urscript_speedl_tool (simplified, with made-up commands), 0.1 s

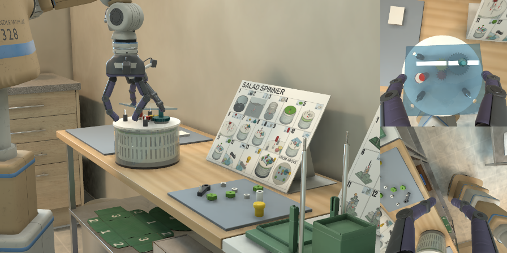R -159 248 1322, -3 100 0, -99 -3 -11, 30, tips 0 -23 146, 0 23 147. L -143 312 1815, 29 93 22, 62 -1 -79, 126, tips 0 83 140, 0 -82 141. Base. Camera 500, 0 21 98, 100 1 0

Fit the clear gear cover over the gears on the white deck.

right: speedl(in_tool([0.000, 0.000, 0.000, 0.00, 0.00, 0.00]), a=5)
right: rq_move(195)
right: set_thumb([0.000, 0.000, 0.000])
right: set_index([0.000, 0.000, 0.000])
left: speedl(in_tool([0.000, 0.000, 0.000, 0.00, 0.00, 0.00]), a=5)
left: rq_move(0)
left: set_thumb([0.000, 0.000, 0.000])
left: set_index([0.000, 0.000, 0.000])
set_base([0.000, 0.000, 0.00])
